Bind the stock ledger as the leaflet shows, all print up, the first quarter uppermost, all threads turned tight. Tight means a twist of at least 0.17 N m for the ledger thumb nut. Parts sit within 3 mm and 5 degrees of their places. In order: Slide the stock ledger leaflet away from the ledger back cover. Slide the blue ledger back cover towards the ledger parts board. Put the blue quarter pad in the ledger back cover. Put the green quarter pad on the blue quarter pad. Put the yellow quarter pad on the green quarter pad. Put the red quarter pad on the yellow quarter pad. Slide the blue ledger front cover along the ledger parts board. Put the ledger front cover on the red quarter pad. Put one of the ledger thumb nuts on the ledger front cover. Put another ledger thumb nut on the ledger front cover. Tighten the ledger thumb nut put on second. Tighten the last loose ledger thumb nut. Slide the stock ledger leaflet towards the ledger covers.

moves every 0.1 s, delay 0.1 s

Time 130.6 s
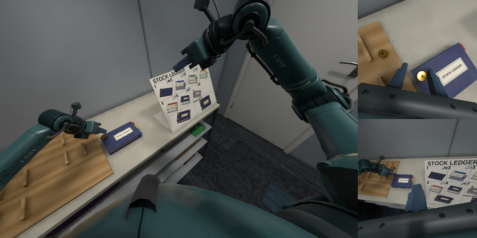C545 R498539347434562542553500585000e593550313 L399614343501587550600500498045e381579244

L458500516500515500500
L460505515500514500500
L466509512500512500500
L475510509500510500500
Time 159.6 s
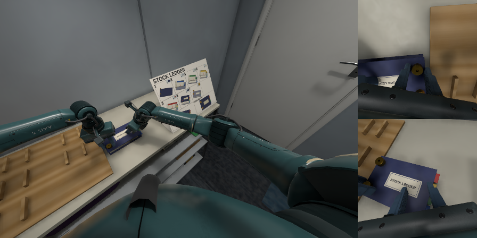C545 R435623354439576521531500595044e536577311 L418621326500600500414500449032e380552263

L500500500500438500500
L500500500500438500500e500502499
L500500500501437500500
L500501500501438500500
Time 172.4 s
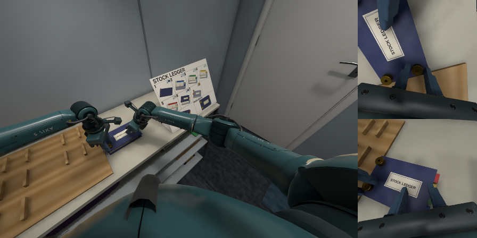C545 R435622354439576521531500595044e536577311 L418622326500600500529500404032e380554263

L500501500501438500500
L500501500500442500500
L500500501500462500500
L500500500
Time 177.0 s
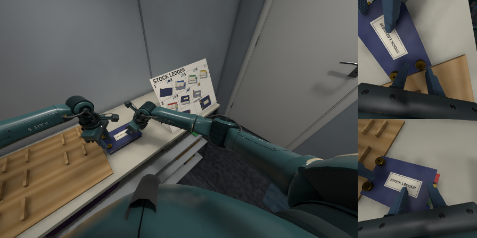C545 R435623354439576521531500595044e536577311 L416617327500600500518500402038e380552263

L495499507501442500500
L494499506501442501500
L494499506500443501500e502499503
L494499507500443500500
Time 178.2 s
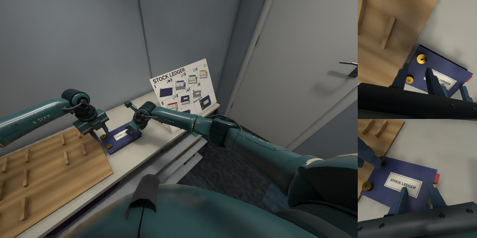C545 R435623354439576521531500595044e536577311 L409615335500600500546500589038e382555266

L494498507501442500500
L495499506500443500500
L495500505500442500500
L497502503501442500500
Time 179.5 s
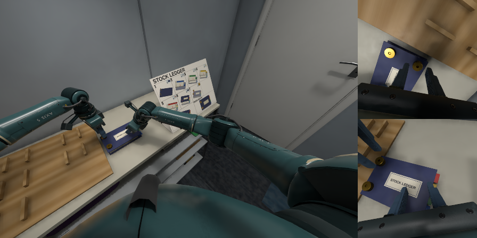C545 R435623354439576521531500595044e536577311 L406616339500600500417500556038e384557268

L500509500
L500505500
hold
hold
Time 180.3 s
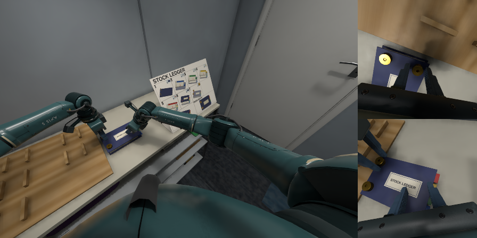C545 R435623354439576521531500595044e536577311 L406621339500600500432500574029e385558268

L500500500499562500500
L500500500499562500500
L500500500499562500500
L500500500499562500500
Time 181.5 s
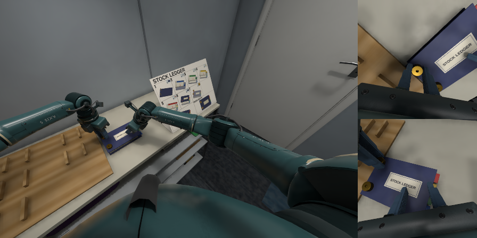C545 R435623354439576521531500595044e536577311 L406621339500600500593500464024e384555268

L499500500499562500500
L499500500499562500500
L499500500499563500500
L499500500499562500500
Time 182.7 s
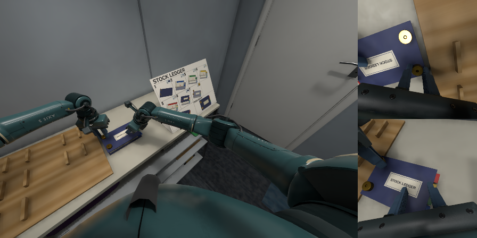C545 R435623354439576521531500595044e536577311 L406621339500600500400500492024e384552269

hold
L500500500500503500500
hold
hold
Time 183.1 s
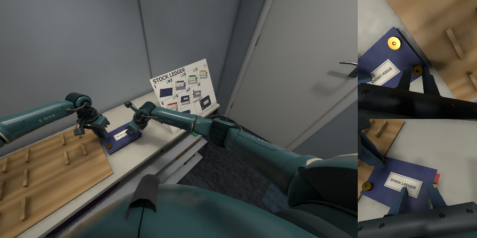C545 R435623354439576521531500595044e536577311 L406621339500600500401500514024e384552269

L500500500500475500510
L500500500501450500508
L500500500501438500500
L500500500500437500500e500500500
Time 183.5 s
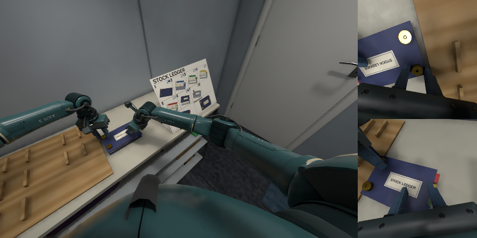C545 R435623354439576521531500595044e536577311 L406621339500600501405501470032e384553269

L500500501500438500500
L500500501501438501500
L500501500501438501500
L500500500501438500500
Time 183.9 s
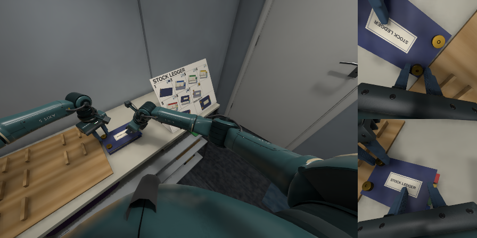C545 R435623354439576521531500595044e536577311 L406621339500600500465500406032e384553269

L500500500501438500500
L500501500501438500500e500498501
L500501500501438500500
L500500501501438500500
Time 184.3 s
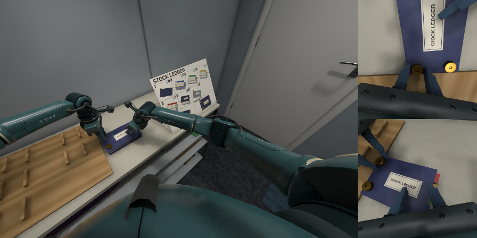C545 R435623354439576521531500595044e536577311 L406621339500600500551500414032e384553269

L500500500501438500500
L500500500500438500500
L500500500500438500500
L500500500501438500500
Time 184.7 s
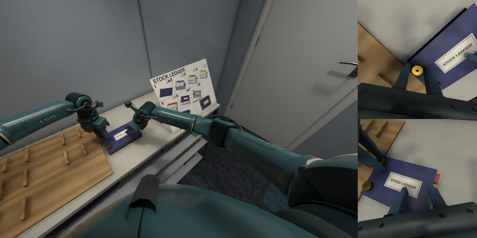C545 R435623354439576521531500595044e536577311 L406621339500600500599500486032e384554268

L500501500501438501500
L500501500501439501500
L500500501501439500500
L500500500501438500500
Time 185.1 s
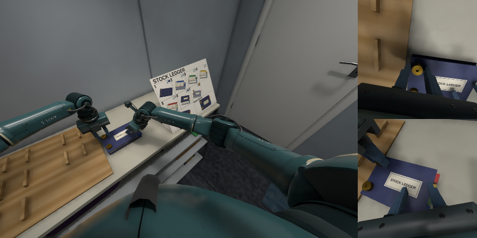C545 R435623354439576521531500595044e536577311 L406621339500600500573500569032e385556268

L499500500500438500500
L500501500500438500500e501501501
L500501500501438500500
L501500500501438500500
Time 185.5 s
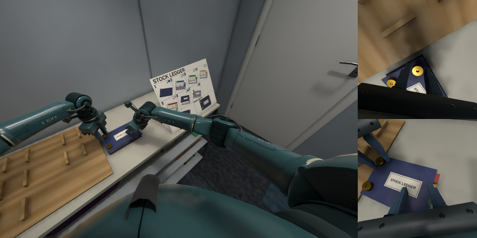C545 R435623354439576521531500595044e536577311 L406621339500600500491500600032e385557268

L500500500500438500500
L500500501500441500500
L500500501500463500500
L500501500500486500500
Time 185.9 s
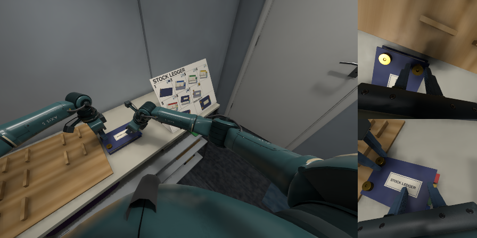C545 R435623354439576521531500595044e536577311 L406621339500600500420500560032e385558268

hold
L500500500500500500500
hold
L500500500500504500485
L500500500500525500500
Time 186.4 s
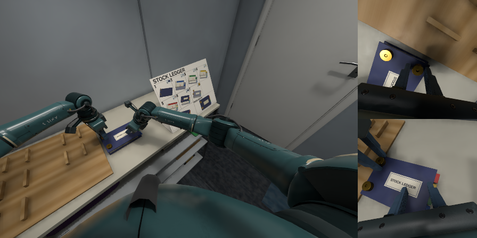C545 R435623354439576521531500595044e536577311 L406621339500600500417500556032e385559268

L499500500500548500500
L500500500499560500500
L500500500499562500500
L500500500499562500500
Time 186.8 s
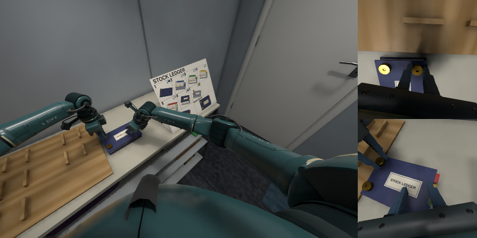C545 R435623354439576521531500595044e536577311 L406621339500600500470500595024e385558268

L500500500499563500504
L500500500499563500500
L500500500499563500500
L500500500499561500500
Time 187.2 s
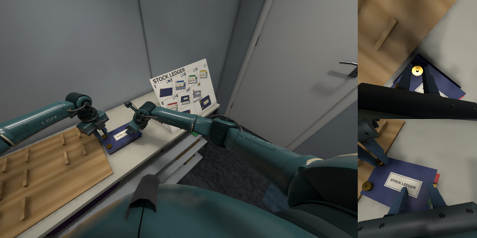C545 R435623354439576521531500595044e536577311 L406621339500600500547500588024e385557268

L500500500499562500500
L500500500499562500500e500494503
L500500500499563500500
L500500500499562500500
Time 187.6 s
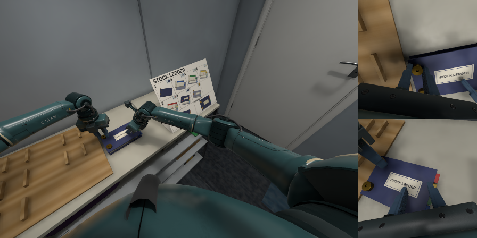C545 R435623354439576521531500595044e536577311 L406621339500600500598500519024e384555268

L500500500499563500500
L500500500499563500500
L500500500499562500500
L500500500499563500500
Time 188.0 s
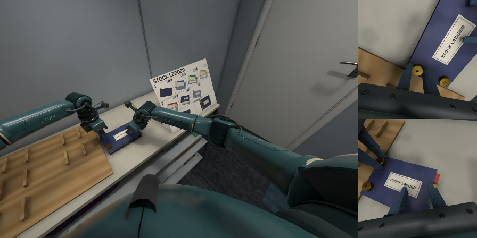C545 R435623354439576521531500595044e536577311 L406621339500600500576501435024e384554268

L500500500499563500500
L500500500499563500500
L500500500498562500500
L500500500498561500500
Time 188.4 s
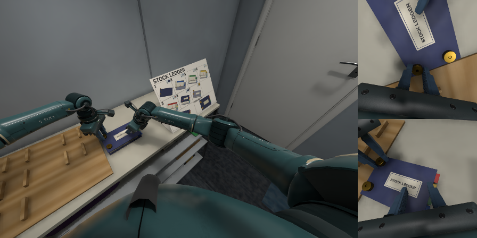C545 R435623354439576521531500595044e536577311 L406621339500600501496501400024e384553268

L500500500498562500500
L499500500499563500500
L499500500499563500500
L500500500499562500500
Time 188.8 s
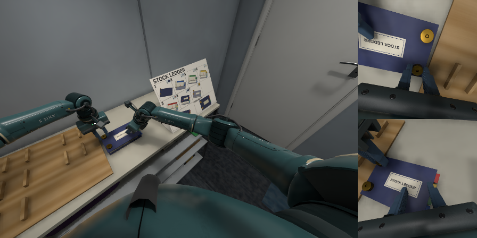C545 R435623354439576521531500595044e536577311 L406621339500600500420500440024e384553269

L500500500499558500500
L500500500499538500500
hold
hold
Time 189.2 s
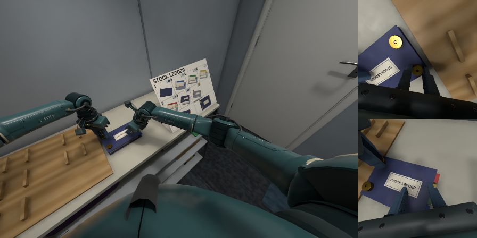C545 R435623354439576521531500595044e536577311 L406621339500600500401500512024e384552269

L500500500500500500500
L500500500500496500510
L500500500500475500508
L500500500501453500500
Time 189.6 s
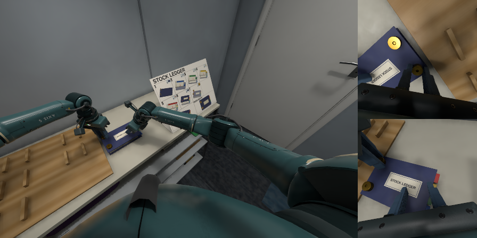C545 R435623354439576521531500595044e536577311 L406621339500600500401500512027e384552269

L500501500501441500500e500500501
L499501500501438500500
L499500501501437500500
L500500500500438500500
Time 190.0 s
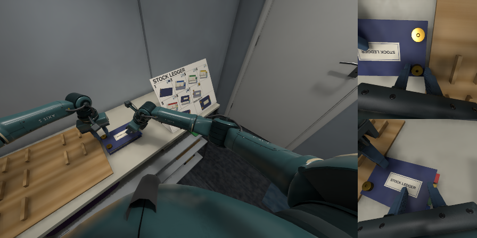C545 R435623354439576521531500595044e536577311 L406621339500600500420500440032e384552269

L500500500500438500500
L500501500501437500500
L500500501501438501500
L500500500501438500500e500499501
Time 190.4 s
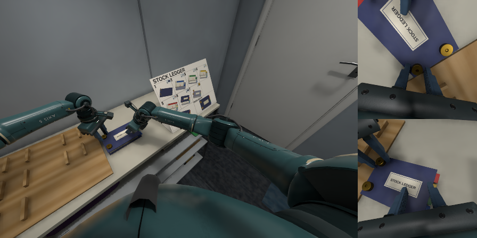C545 R435623354439576521531500595044e536577311 L405621339500600500498500400032e384554268

L500500500501437500500
L500501500501438500500
L500501500500438500500
L500501500500437500500
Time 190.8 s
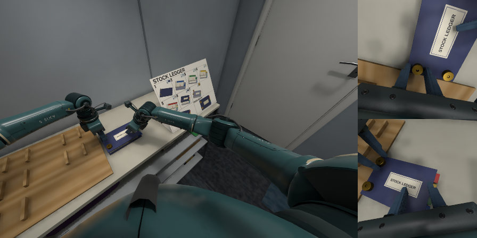C545 R435623354439576521531500595044e536577311 L405621339500600500576500435032e384554268

L500500501501438500500
L500500501501437501500
L500500500501437501500
L501500500501437500500
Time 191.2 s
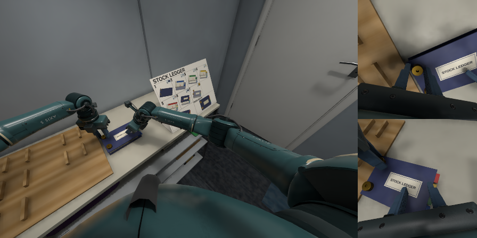C545 R435623354439576521531500595044e536577311 L405621339500600500598500519032e384555268

L500500500501438500500e500500500
L499500500500437500500
L500500500500438500500
L500501500501437500500
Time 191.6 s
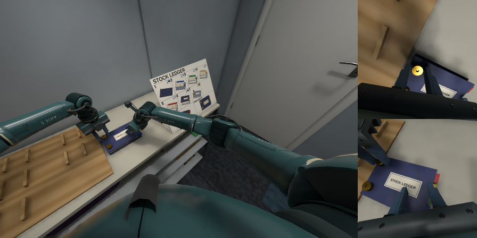C545 R435623354439576521531500595044e536577311 L406621339500600500546500589032e385556268

L500500500501437500500
L500501500500438500500
L500501500500438500500
L500500501500442500500
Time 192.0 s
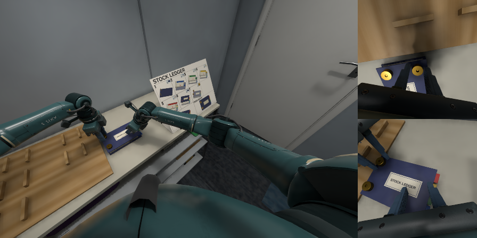C545 R435623354439576521531500595044e536577311 L406621339500600500459500591032e385558268

L500500500500463500500
L500501500500485500500
L500500500
hold
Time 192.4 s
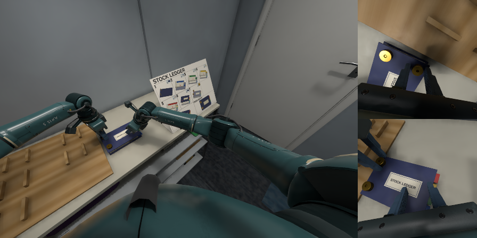C545 R435623354439576521531500595044e536577311 L406621339501600500417501556032e385559268

L500500500500505500485
L500500500500525500500
L500500500500548500500
L500500500499560500500e499493502
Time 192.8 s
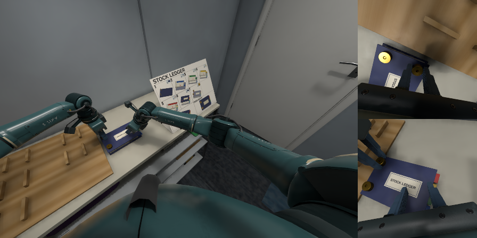C545 R435623354439576521531500595044e536577311 L405621339500600500425500566024e385559268

L500500500499562500500
L500500500499562500500
L500500500499562500504
L500500500499563500500
